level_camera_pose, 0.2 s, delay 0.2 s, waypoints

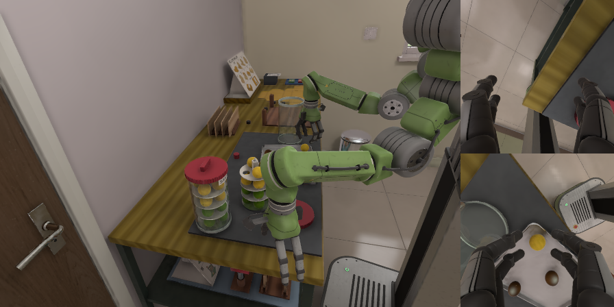R 317 553 1068, 0 100 0, 56 0 -83, 46, tips 18 -31 147, 18 31 147, -18 31 147, -18 -31 146. L 83 544 438, 0 100 0, -20 0 98, 126, tips 18 74 147, 18 -74 147, -18 -74 147, -18 74 147. Base. Camera 632, -4 50 87, 100 8 0
R579638517500600500556500417046t500500500i500500500m500500500r500500500 L521636360500600500480500598126t500500500i500500500m500500500r500500500 B500500500

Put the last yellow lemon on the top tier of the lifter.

R579647517500600500556500417046r500501500 B500500499
